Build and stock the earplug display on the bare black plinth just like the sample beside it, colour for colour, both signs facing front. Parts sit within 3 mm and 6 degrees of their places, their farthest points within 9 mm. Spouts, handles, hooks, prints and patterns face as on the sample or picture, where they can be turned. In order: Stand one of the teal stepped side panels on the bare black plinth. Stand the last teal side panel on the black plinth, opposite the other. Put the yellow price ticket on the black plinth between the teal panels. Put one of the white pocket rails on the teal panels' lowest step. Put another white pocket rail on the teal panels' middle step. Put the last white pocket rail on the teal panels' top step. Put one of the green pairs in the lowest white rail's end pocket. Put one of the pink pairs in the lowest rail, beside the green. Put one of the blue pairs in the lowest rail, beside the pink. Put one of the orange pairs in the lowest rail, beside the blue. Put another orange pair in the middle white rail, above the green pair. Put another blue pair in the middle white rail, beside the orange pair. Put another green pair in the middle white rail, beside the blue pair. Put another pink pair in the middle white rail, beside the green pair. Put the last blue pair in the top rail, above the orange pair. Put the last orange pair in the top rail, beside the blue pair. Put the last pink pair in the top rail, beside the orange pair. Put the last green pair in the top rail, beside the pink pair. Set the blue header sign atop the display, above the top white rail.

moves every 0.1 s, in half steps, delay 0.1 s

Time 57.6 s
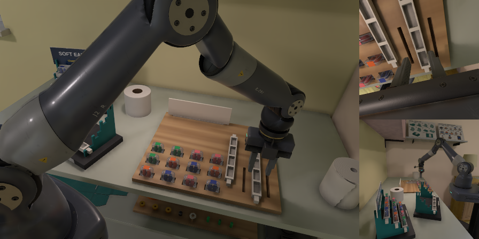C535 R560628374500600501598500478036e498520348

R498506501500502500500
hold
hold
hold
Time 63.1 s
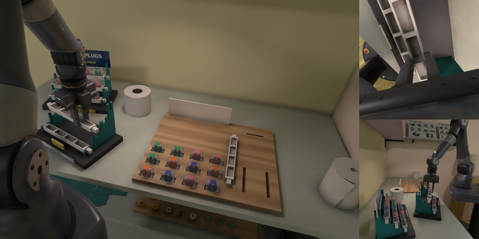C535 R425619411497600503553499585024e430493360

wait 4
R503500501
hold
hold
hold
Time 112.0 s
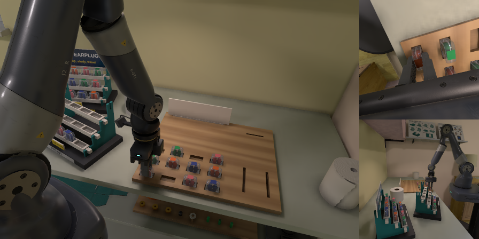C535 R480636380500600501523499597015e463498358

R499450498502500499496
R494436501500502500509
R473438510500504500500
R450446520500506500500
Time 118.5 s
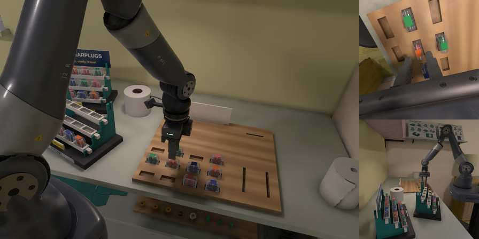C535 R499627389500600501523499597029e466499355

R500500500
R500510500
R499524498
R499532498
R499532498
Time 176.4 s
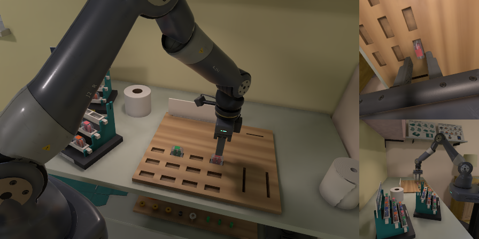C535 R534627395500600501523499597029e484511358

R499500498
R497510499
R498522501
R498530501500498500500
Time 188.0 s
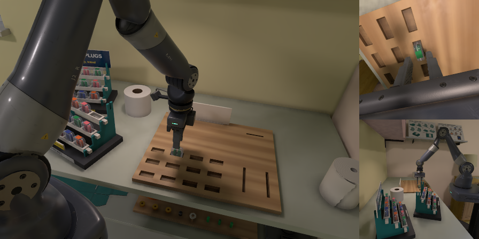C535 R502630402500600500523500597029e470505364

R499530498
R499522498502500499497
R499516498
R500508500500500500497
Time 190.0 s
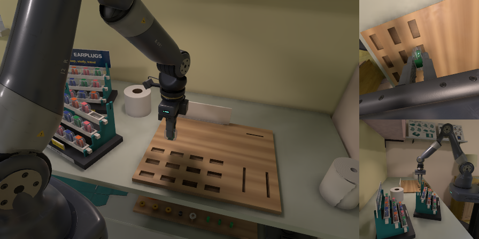C535 R491616404500600501527499596016e456495356

R390444522501516502500
R390444522501518502500
R390444522501520502500
R389446525501520502500
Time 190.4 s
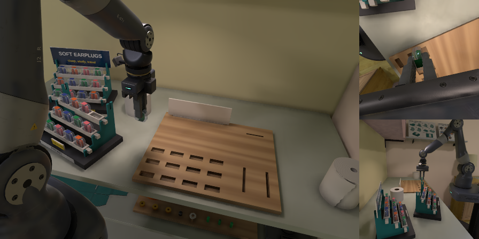C535 R467603410501600501539499592016e442489349

R387446526499518503500
R391452524499516503500
R408474519501512502500
R431502514501508502500
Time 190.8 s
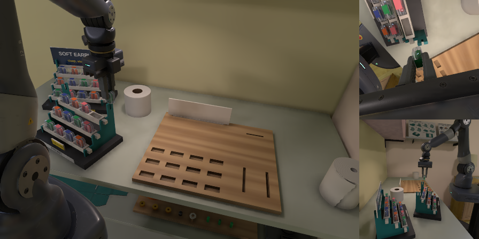C535 R443593415500600501550499586016e434488345

R459540508
R484566504
R496564500
R499548498
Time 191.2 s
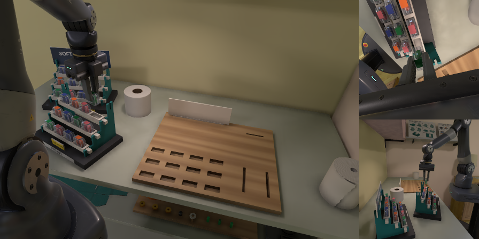C535 R435603416499600501553500585016e433490353

R501524497
hold
R502498499
hold
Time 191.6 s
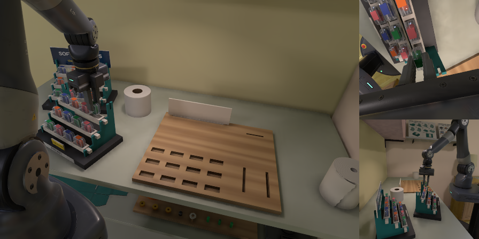C535 R435607416499600501553500585016e433491355

R502500499
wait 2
R502504499
R502508499
R502510499
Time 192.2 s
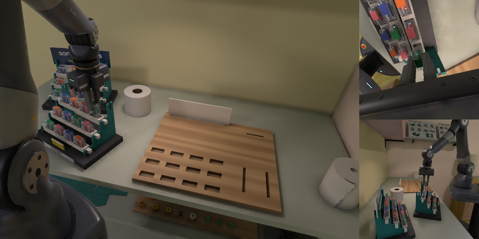C535 R435608416499600501553500585016e433491356

R501510497
R501512497
R499514498
R500514500
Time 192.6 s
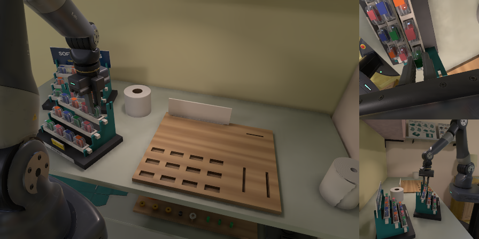C535 R435611416499600501553500585016e433492358

R502508499
R501502497
R501500497
hold
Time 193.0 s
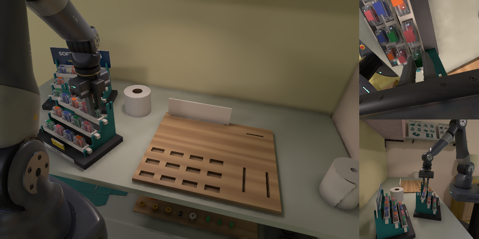C535 R435612416499600501553499585016e433493358

hold
R500500500500500500506
hold
hold
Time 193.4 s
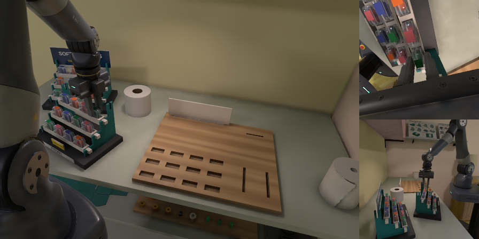C535 R435613416499600501553500585022e433493359

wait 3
R501484497
R501466497
R500444500
R503428501
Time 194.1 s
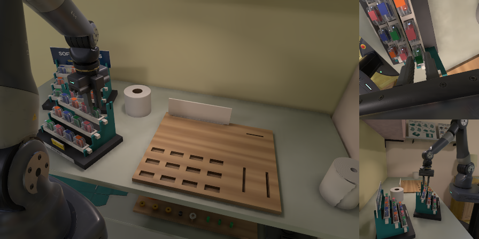C535 R435606417499600501553499585022e433491354

R510422502
R523430506500500500497
R553460515500496500500
R583492524500494500497
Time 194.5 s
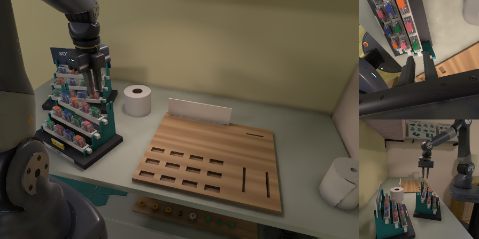C535 R441592418499600501551499586019e434488347

R603510531500492500500
R616518536500490500500
R618520535499490498500
R623520536499488498500
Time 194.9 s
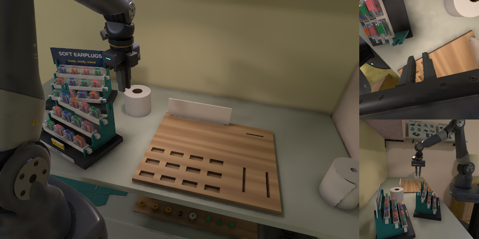C535 R465595426499600501546500589016e444493357

R621520535502486499500
R618520535502486499500
R619520536501486497500
R619520536501488497500
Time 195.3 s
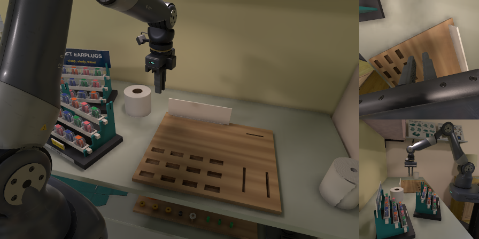C535 R492599434499600501536500593016e457502368

R621520535502488499500
R621520535502488499500
R619520536501488497500
R615522537499490498500
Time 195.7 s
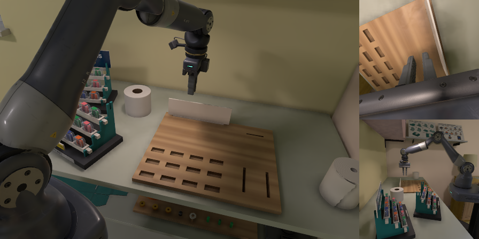C535 R519604443500600501527499596016e473518378

R598528532500492500500
R580538523502494499500
R545538512
R517536507
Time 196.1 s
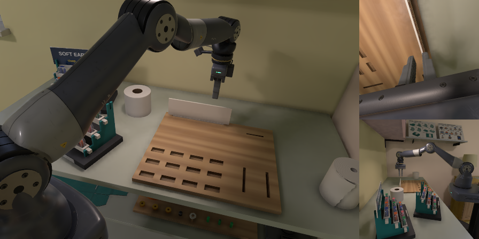C535 R536611448499600500523500597016e484536384

R504520503
hold
R499498498
hold
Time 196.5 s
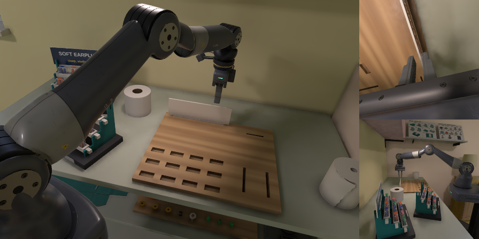C535 R537614449500600501523499597016e485538384

R499502498
R497518499
R496536500
R496550500
R496554497
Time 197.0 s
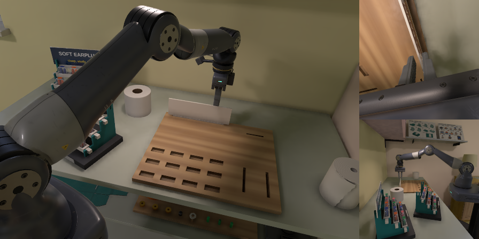C535 R536620449500600501523499597016e485541385

R498548496
R499538498500500500496
R500524500
R500512500500500500497
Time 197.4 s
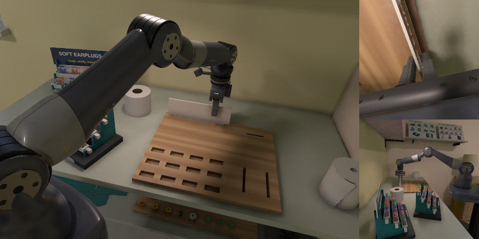C535 R536630449500600501523500597012e486545386

R499504498
R499500498500500500497
hold
R499498498
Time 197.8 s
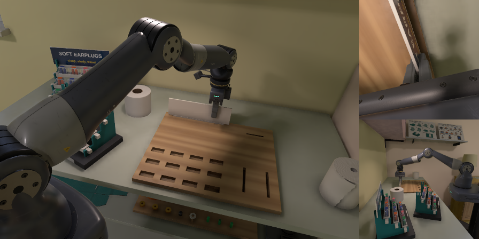C535 R536631449500600500523500597004e486545387

hold
R499498498502500499497
hold
hold
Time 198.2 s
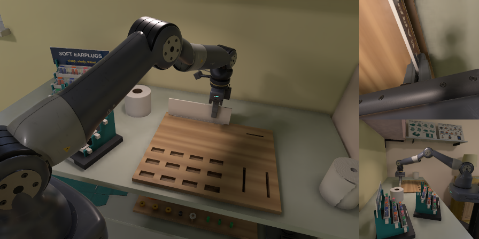C535 R536631449500600501523499597003e486544386

R499486498500500500506
R500468500
R497444499
R491426500502504499500
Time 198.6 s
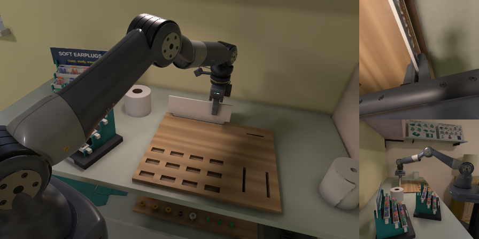C535 R536625449500600501523499597004e485541386

R469414496500516500500
R443412494500528500500
R419430493500544500500
R404448494501558502500
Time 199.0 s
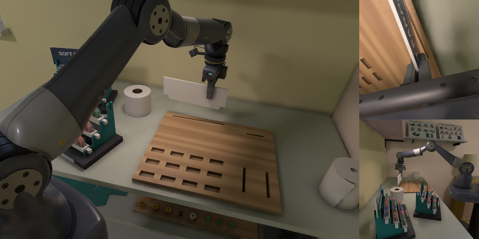C535 R524608448501600502543498590004e476525382

R406466493499564503500
R410476493499566503500
R418482494500564500500
R424482493500564500500
